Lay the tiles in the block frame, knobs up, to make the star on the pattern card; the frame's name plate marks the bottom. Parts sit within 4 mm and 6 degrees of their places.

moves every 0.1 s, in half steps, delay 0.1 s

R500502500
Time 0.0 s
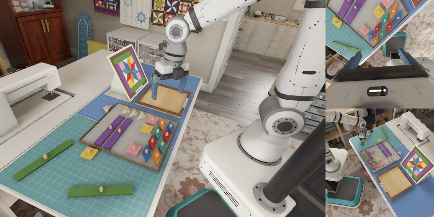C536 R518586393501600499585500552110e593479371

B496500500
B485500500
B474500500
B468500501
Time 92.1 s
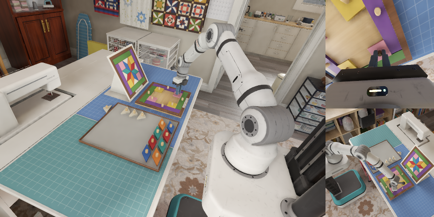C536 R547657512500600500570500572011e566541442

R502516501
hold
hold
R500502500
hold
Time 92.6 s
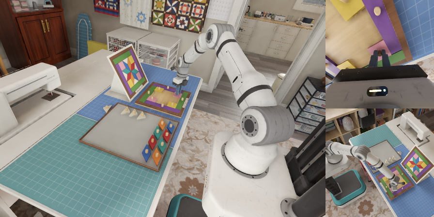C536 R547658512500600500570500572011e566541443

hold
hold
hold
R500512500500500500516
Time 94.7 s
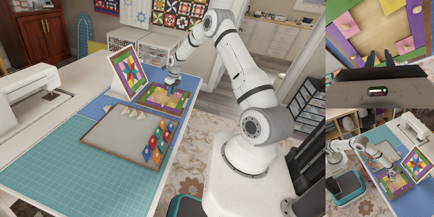C536 R531651493500600500564500577027e557528433

R429510416500490500500
R429512416499490502500
R431512418499492502500
R431514418500492500500
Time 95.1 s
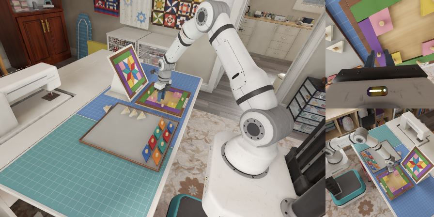C536 R515650475500600500559500581027e548522424

R430514419500490500500
R431516420499490502500
R434518423499492502500
R445520435499492502500
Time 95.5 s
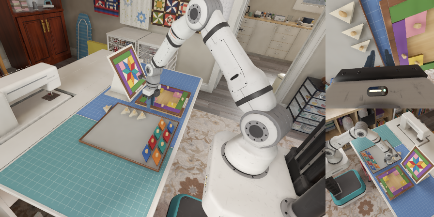C536 R501651457500600500553500585027e538519415

R457520448
R473520470500498500500
R487518484500498500500
hold
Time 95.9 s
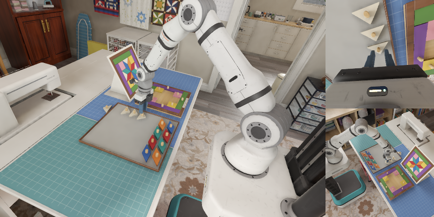C536 R492653448500600500551499586027e532520409

hold
hold
hold
R500522500
R500532500
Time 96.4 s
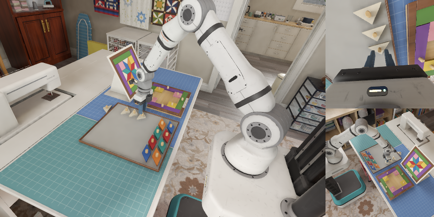C536 R492653448500600500550500587027e531520409

R500538500
R500536500500500500472
R500528500
R500522500
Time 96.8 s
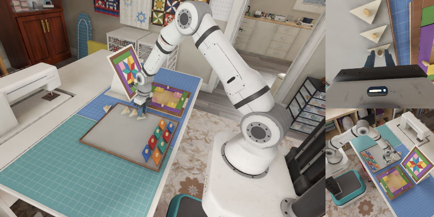C536 R492658448500600500550500587027e530523411

hold
hold
hold
R500494500
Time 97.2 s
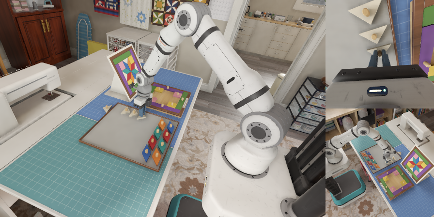C536 R492659448500600500550500587011e529524411

R502478501
R503466503500502500500
R507466511500506500500
R515476529498518499500
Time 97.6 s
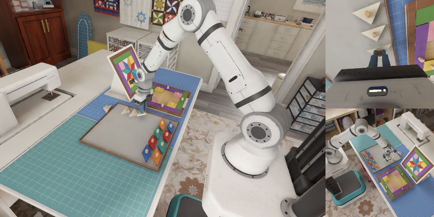C536 R493652448500600500551500586011e531520409

R525488545498528499500
R537498565500540500500
R545502580500550500500
R548506588500554500500
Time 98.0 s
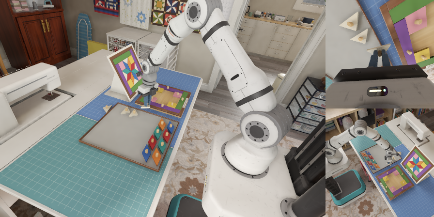C536 R499647459500600500571500571011e537518413

R549508591500556500500
R549508591503556500500
R550510590503556500500
R550512590500556500500
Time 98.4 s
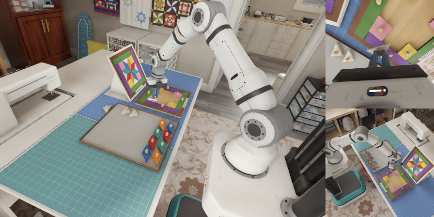C536 R509646479500600500593500536011e544522422

R550514590500556500500
R549514591500556500500
R549512591503554500500
R547514587503552500500
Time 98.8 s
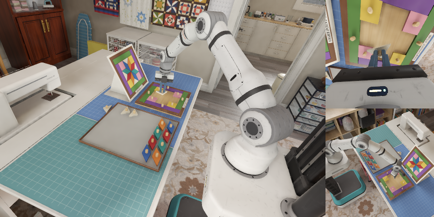C536 R520647499500600499600500494011e551530432

R543516579500548500500
R538520566500542500500
R531522556502534501500
R522528539503526500500
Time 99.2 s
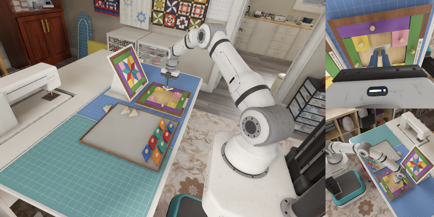C536 R529648515500600499592500461011e556541440

R515534529501518498500
R507538516500510500500
R503538505
R502532501
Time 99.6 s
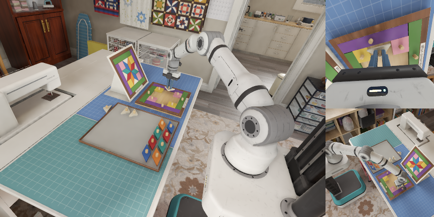C536 R532653520500600499587500450011e558549443

R500524500
R500518500
hold
hold
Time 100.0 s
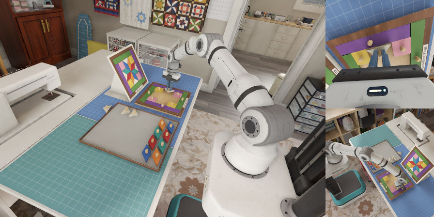C536 R532655520500600500587500450011e558551444

hold
R500514500
R500516500
R500518500
R500520500
R502522501
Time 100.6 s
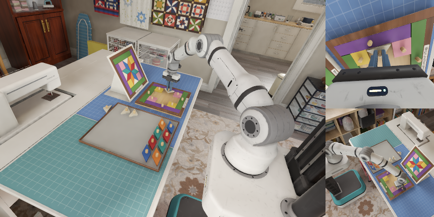C536 R532657520500600500587500450011e558552444

R502520504
R502518504
hold
R502514501
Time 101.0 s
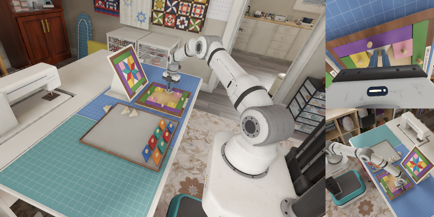C536 R532658521500600500587500450011e558554444

hold
hold
R502514501500500500517
hold
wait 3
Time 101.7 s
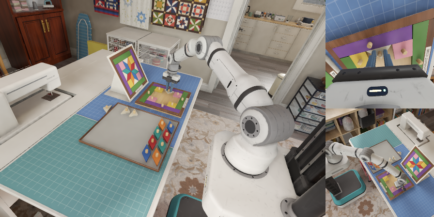C536 R532658521500600499587500450025e558554445

hold
R500504500
R500490500
R498484499500498500500
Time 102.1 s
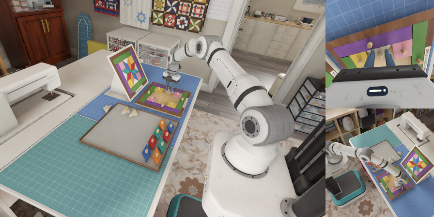C536 R532657521500600499587500450028e558554444

R497486495
R486492486500494500500
R472496471500488500500
R455500454500482500500
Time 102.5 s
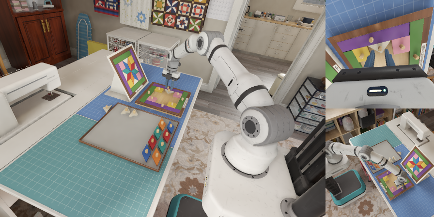C536 R530652519500600500589500453028e558549443

R441504440500476500500
R434506433500474500500
R430506428500472500500
R430508428500472500500
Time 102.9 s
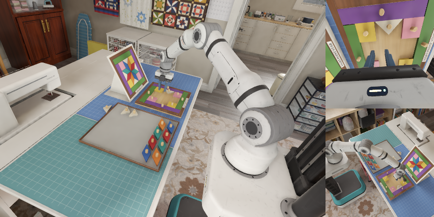C536 R517651506500600500595500470028e551541437

R430510428500472500500
R429510426500470500500
R429510426498470499500
R430510428497472500500
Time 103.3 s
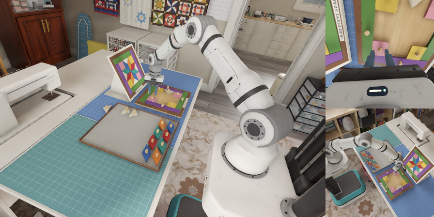C536 R502650490500600500600500492028e542535429

R430514428499472502500
R429514429500472500500
R429514426500472500500
R430516428500472500500
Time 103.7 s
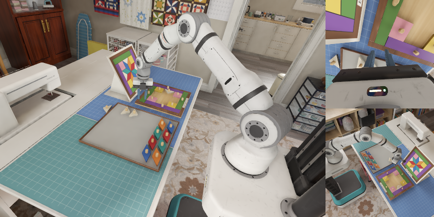C536 R486650474501600500599499513028e533532421

R432518429499472502500
R438520437499474502500
R450520447500478500500
R466520463500486500500
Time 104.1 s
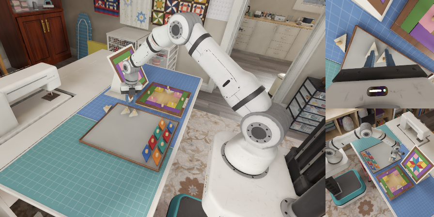C536 R472652460500600500595500533028e525532413

R481518482500492500500
R492516494
R498514499
hold
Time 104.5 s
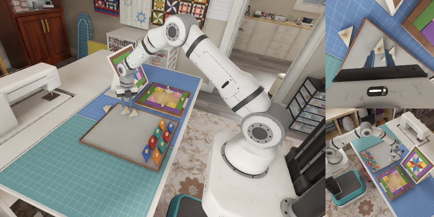C536 R469653456500600500593500538028e521533410

hold
hold
R501522498
R501532498
R500538500
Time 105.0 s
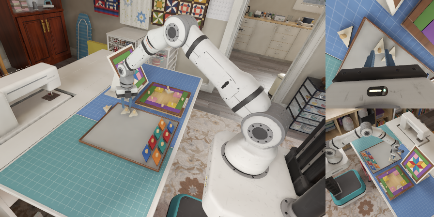C536 R469655456500600500593500538028e521534411

R500536500499500502471
R500528500
R500520500500500500500
hold
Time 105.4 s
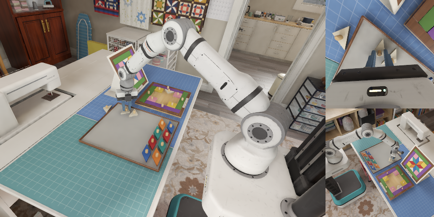C536 R469659456500600500593500538018e520537412

hold
hold
R500496500
R500480500
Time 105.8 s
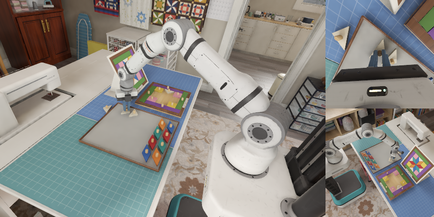C536 R469659456500600500593500538011e520537412

R505466504
R509462511
R519472527
R533486544
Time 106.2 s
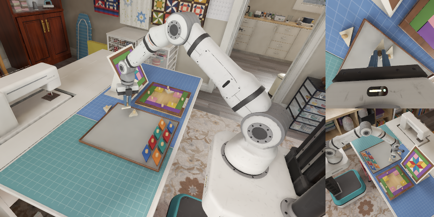C536 R470649457500600500593500538011e523532411

R548498564
R560502580
R564506588
R565510590
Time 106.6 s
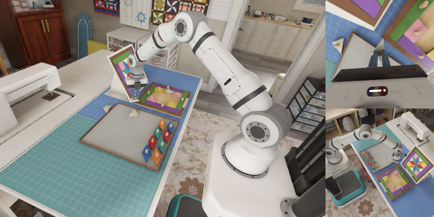C536 R481646472500600499593500538011e529531417

R565512590
R565512590
R562514584
R557516578
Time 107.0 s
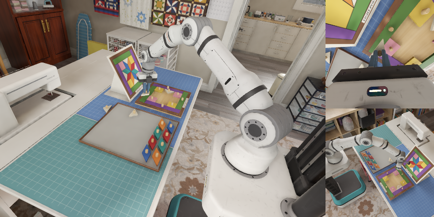C536 R495647492500600499593501538011e537536427

R551520567
R541522556
R529528540
R519532527
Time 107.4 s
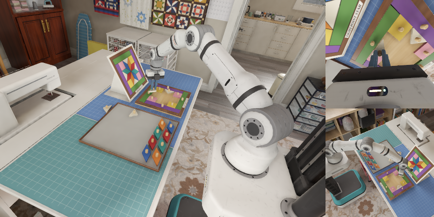C536 R505649505500600499593501538011e544543434

R511536515
R505538507
R500532503
R500526500
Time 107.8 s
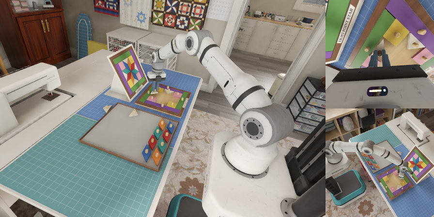C536 R507654508500600500593500538011e545549437

hold
hold
hold
R500512500
R500514500
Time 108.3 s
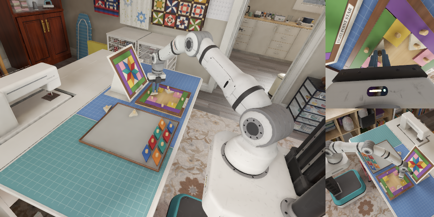C536 R507655508500600500593500538011e545550437

R500518500
R500520500
R500520500
R497520500
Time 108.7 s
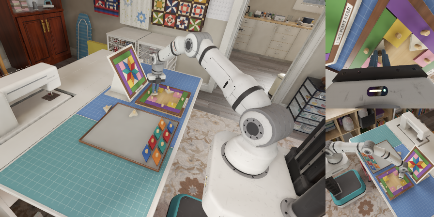C536 R507657508500600500593500538011e544551438

R494520500
R497518500
R499516502
hold
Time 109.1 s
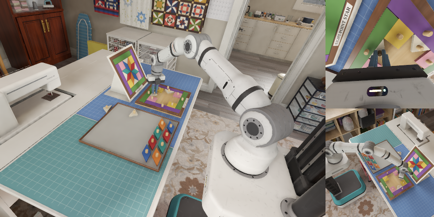C536 R506658508500600500593500538011e544552438

hold
R500502500
hold
hold
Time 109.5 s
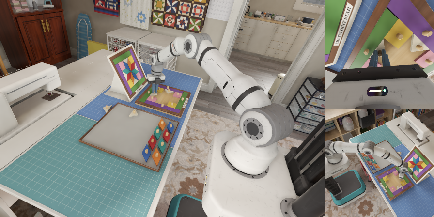C536 R507657508500600499593500538011e544552438

hold
hold
hold
R500512500500500500517
hold
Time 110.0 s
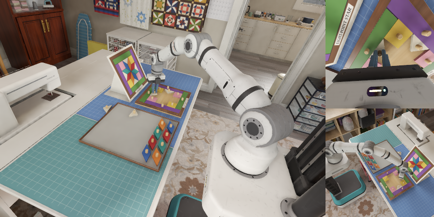C536 R506657508500600500593500538011e544551438

hold
hold
hold
hold
R500508500
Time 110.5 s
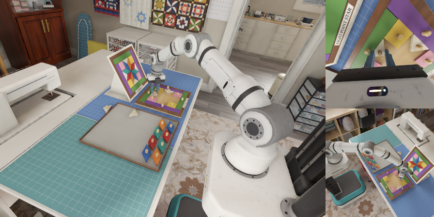C536 R506657508500600500593500538028e544551438

R500500500
R498492499
R497490495
R491492479500502500500
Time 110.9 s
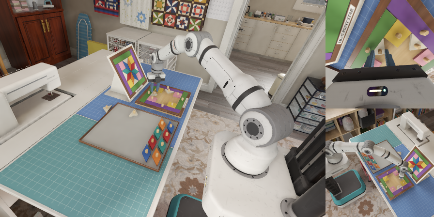C536 R506654508500600500593500538028e544550437

R482498459500504500500
R471502439500506500500
R462504421500508500500
R458506407500510500500
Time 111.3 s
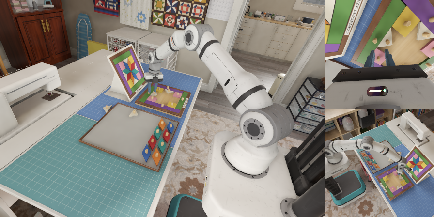C536 R501651498500600500594500534028e542542433

R455508401500510500500
R454510400500510500500
R454512400500510500500
R455514401499510502500
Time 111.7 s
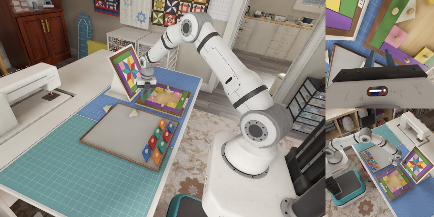C536 R492651477500600500596500527028e536532423

R458516404497510500500
R462518415498510499500
R467520430500508500500
R476520451
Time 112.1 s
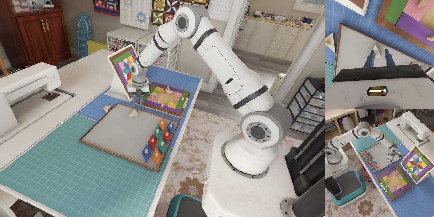C536 R483652457501600500598499520028e529526413

R489520472
R496518489
R500514497
hold
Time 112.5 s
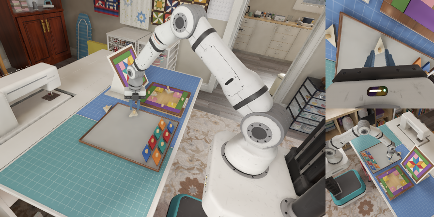C536 R480653452500600500598500519028e526526410

hold
R500522500500502500500
R500532500
R500538500
R500536500500500500471
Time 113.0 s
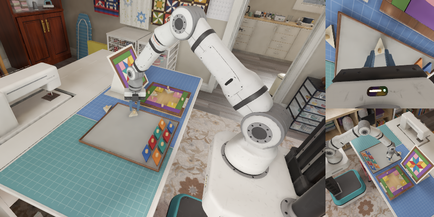C536 R480655452500600500598500518028e526527410

R501530498
R500520500
R500514500
hold
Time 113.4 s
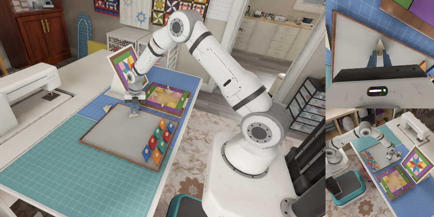C536 R480659452500600500598500518013e525530411

hold
R500496500
R500478500
R503466503500496500500
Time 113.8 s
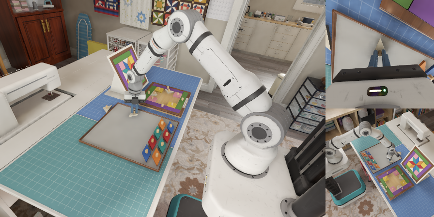C536 R480658452500600500598500518011e525529411

R509464505500492500500
R518474513500480500500
R527488523500468500500
R540500534498454499500
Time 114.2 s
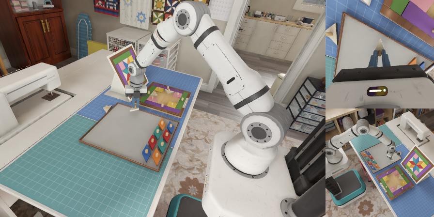C536 R482649453500600500597500526011e529523409

R550504540498444499500
R555506544500438500500
R556508545501436498500
R558512546501434498500
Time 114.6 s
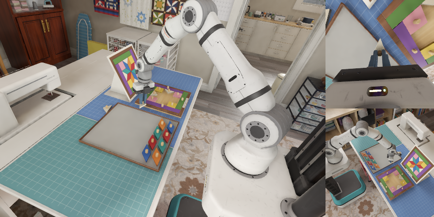C536 R492647461500600499579501561011e535521414

R556512545500434500500
R556512545500436500500
R556514545501436498500
R553514542501438498500
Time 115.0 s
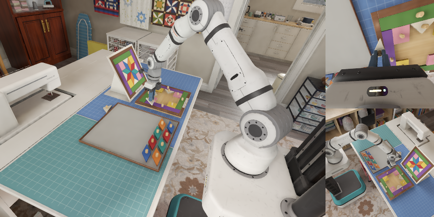C536 R504647471500600499541501591011e542521419

R550514540500442500500
R542516533500450500500
R534520528501460498500
R524528521501470498500
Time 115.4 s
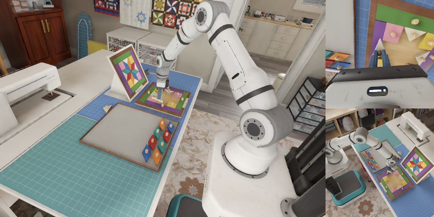C536 R515648480500600499499501600011e548522424

R518534513500480500500
R510538506500490500500
R505536504500496500500
R502532501500498500500
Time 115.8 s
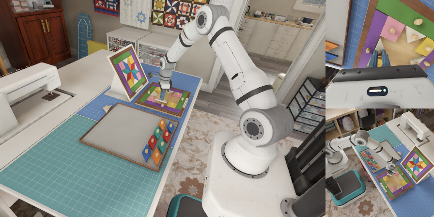C536 R519652483500600500483500599011e549525427

R500524500
R499516502
hold
R500512500
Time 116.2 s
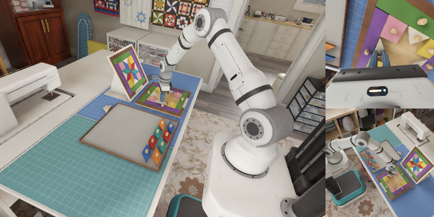C536 R519655483500600500482500598011e549528429

hold
hold
R500514500
R498516499
R500518497
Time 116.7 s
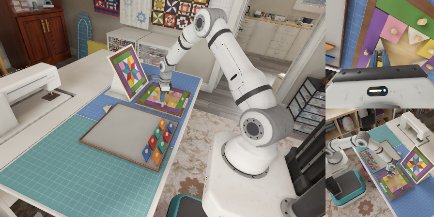C536 R519655483500600500482500598011e548528429

R500520497
R500522497
R498522496
R498518496
